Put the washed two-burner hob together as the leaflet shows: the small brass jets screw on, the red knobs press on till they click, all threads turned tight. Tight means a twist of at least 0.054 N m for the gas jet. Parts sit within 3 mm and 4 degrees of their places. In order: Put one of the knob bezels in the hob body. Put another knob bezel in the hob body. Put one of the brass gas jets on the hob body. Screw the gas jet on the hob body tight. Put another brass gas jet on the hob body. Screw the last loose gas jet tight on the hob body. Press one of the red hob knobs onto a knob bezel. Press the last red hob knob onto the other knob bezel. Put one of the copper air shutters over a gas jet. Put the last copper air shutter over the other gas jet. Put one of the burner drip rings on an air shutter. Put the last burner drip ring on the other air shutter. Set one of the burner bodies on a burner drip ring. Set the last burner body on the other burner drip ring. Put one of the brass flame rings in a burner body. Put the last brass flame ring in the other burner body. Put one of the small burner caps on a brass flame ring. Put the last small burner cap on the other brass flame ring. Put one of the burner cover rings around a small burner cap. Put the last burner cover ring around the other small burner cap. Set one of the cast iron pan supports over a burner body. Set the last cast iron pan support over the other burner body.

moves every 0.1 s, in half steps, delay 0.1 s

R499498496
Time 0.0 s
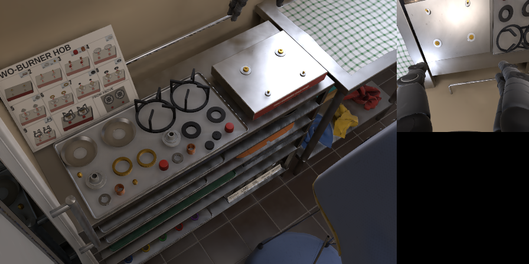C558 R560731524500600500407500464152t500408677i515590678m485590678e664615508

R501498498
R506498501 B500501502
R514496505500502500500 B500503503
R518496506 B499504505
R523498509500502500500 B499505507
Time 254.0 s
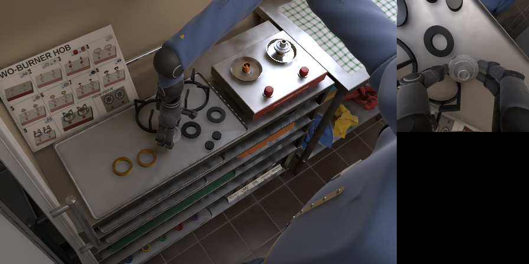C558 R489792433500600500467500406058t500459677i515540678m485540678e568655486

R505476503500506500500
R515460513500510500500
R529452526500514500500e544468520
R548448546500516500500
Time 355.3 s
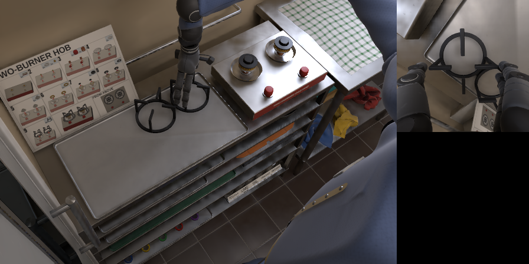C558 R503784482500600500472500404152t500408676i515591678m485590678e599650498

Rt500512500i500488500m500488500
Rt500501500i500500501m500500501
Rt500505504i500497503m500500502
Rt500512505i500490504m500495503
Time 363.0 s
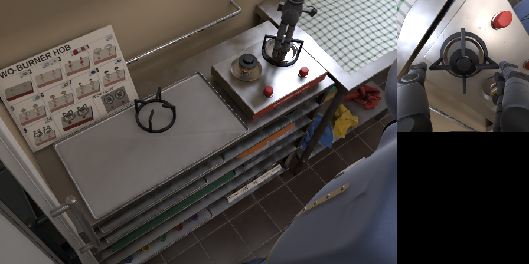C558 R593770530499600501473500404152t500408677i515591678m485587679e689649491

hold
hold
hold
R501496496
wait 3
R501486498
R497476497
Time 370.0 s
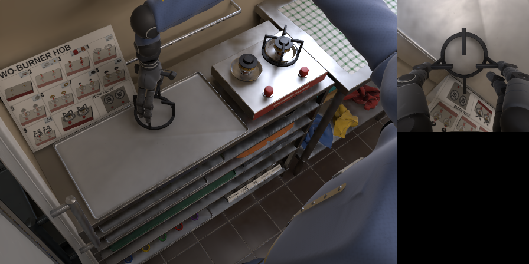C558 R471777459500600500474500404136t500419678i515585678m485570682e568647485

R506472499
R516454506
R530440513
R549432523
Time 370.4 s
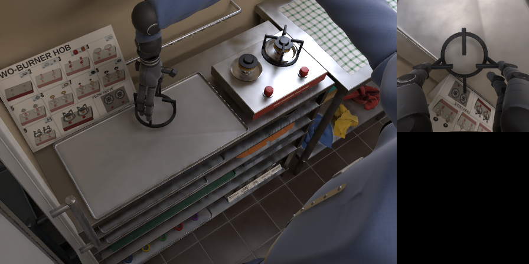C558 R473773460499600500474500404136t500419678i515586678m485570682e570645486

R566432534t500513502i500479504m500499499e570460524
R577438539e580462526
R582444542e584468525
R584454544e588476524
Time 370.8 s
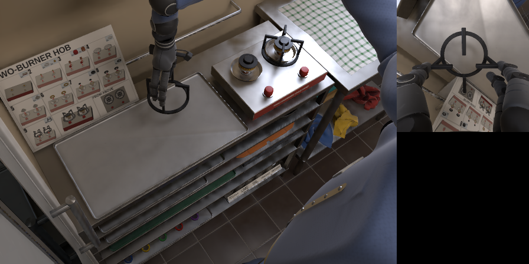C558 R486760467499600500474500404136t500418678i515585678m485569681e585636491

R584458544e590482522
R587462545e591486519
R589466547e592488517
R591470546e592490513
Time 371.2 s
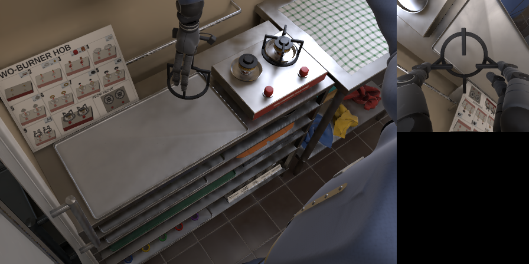C558 R504752476499600500474500404136t500418678i515585678m485569681e605631496

R591474546e593494511
R589476547e595500508
R591480546e596502506
R591486546e593506502
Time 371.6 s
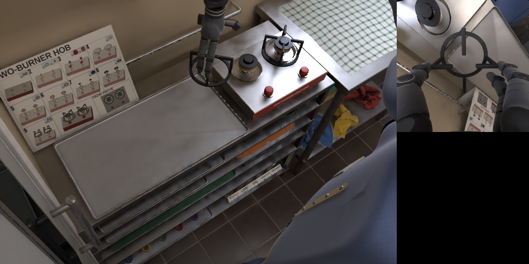C558 R523747487499600500474500404136t500418678i515585678m485569681e626629499

R594490548e595510500
R592498548e592516499
R589504547e585520496
R582522542e575528496
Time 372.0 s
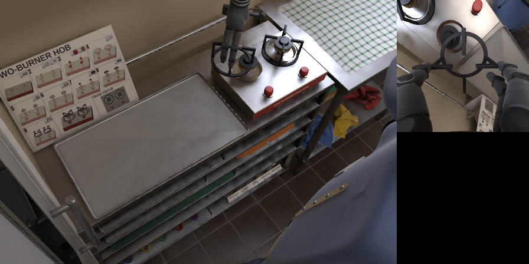C558 R542747497499600500474500404136t500418678i515585678m485569681e647631499

R570542535e555532497
R542552521e527532502
R514550505e499528504
R501538496e489520505
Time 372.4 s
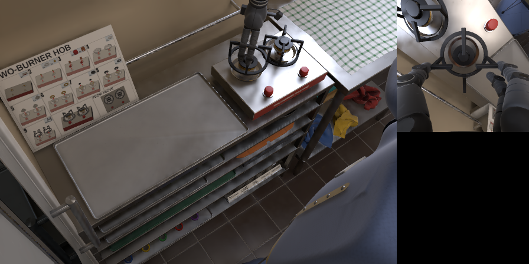C558 R556755505499600500474499404136t500418678i515585678m485569681e659637498

R499522494
R499504496
hold
hold
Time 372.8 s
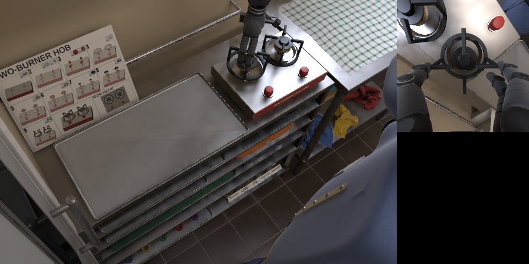C558 R556762505500600500474500404136t500418678i515585678m485569681e658639499

hold
hold
hold
hold
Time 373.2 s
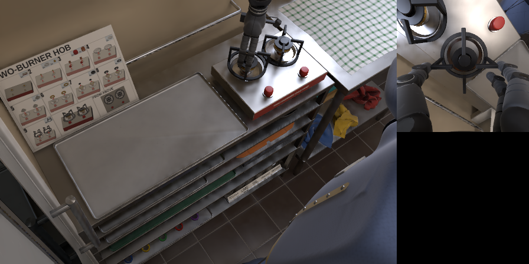C558 R557762505499600500474500404136t500418678i515585678m485569681e659639499

R499492496
hold
hold
hold
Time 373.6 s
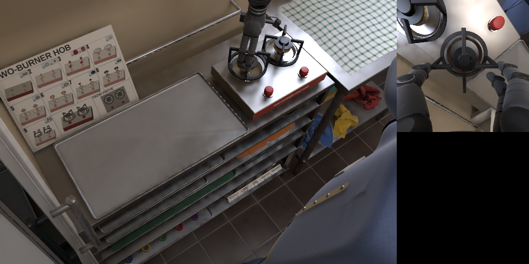C558 R556762505499600500474500404136t500418678i515585678m485569681e658639499

R499502494
R499512494500500502500
R501518494
R501518496
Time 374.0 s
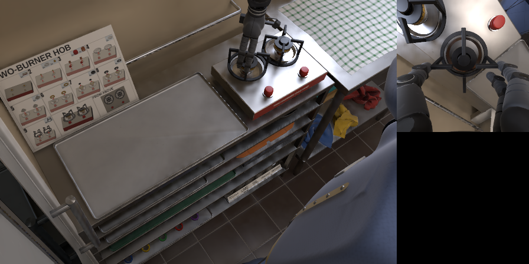C558 R556764505499600500474500404136t500418678i515585678m485569681e658640499

R499514496
R500510498t500512502i500478504
R501506496
R501504496
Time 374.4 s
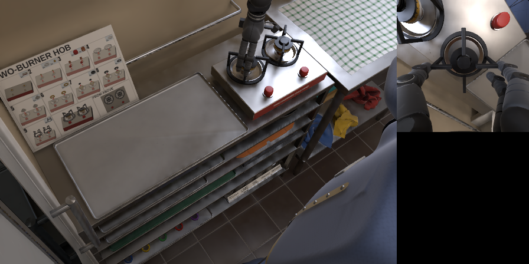C558 R556768505499600500474500404136t500418678i515585678m485569681e658642499

R501500496
Rt500514503i500481504
hold
hold
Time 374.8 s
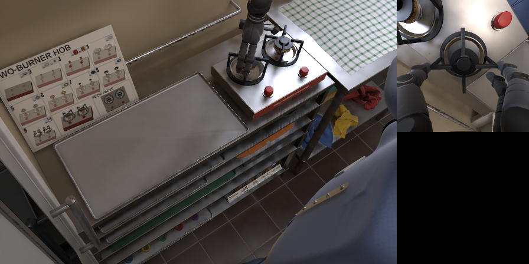C558 R556770505499600500474500404137t500417677i515584678m485569681e658643500

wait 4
R501498498t500507502i500490503
Rt500501500i500500501
Rt500498500i500501500m500502500
Rt500497500i500502500m500503500
Rt500496500i500503500m500505500
Rt500493500i500505500m500512500
Rm500515499
Ri500501501m500514498
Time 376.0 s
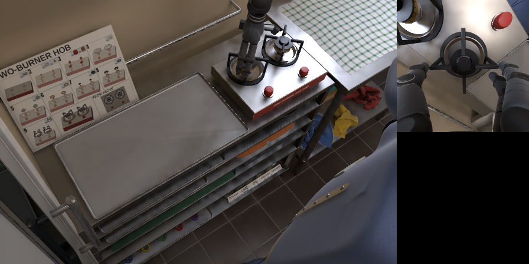C558 R557770505499600500474500404152t500410677i515591678m485578681e658643500

R499496496m500508498
Rm500504498
Ri500499500m500503499
Rm500502499
hold
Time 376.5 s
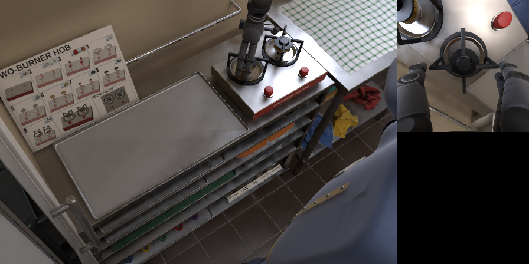C558 R556770505499600500474500404152t500408677i515590678m485590679e658643500

hold
R499488496
R499476496
R501456496e509482496
R501438496e509474494
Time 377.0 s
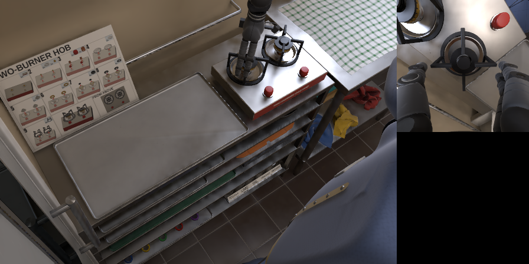C558 R556767505498600500474500404152t500408677i515590678m485590678e658643499

R503416495e519470491
R506404490e518466490
R510404483e522466489
R512410474500500498500e516466488
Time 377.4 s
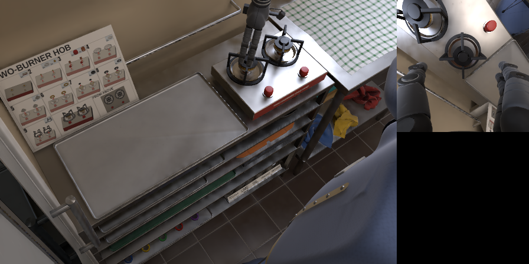C558 R557750504498600501474500404152t500408677i515590678m485590678e662636497

R517428469499500496500e516462488
R519450467e513460487
R516476472e510476491
R510494481
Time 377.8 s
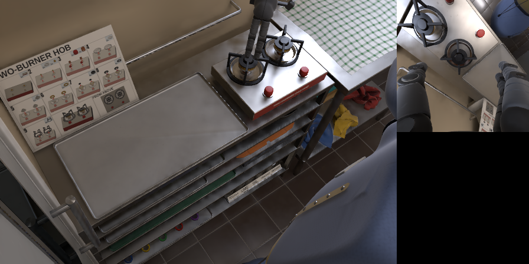C558 R561737498499600501474500404152t500408677i515590678m485590678e666627494

R506500490
hold
hold
hold
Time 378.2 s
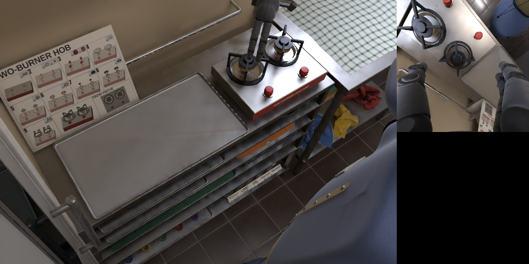C558 R562737497500600500473500404152t500408677i515590678m485590678e667626494

hold
hold
hold
hold
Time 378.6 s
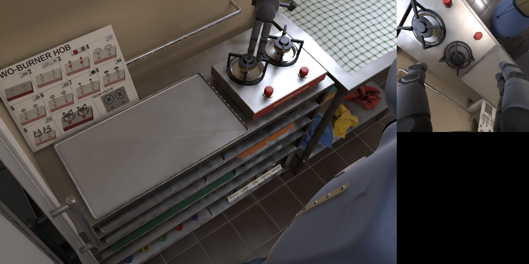C558 R562737497500600500474500404152t500408677i515590678m485590678e667626494

hold
hold
hold
hold
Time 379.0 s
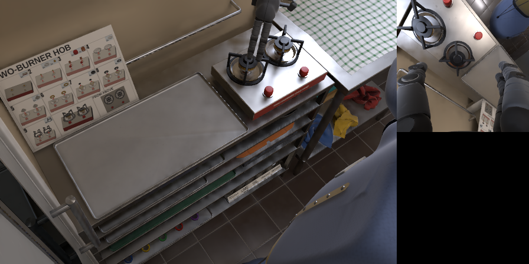C558 R562737497500600500474500404152t500408677i515590678m485590678e667626494

done
